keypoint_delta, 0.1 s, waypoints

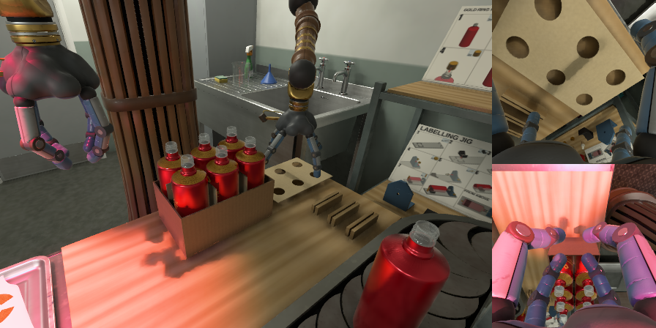R -307 214 420, 0 100 0, 15 0 99, 42, tips 0 -31 179, 31 0 178, 0 31 179, -31 0 178. L 166 417 780, 0 100 0, -59 0 81, 195, tips 0 107 179, 146 0 158, 0 -108 179, -139 0 164. Base. Camera 519, 1 49 87, 100 -1 0

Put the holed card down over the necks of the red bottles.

R500501500501499503500499494t500501500i500500500m499501499r500500500 L496515497509500491493500510t500492502i497500502m500510503r495500496 B500501500
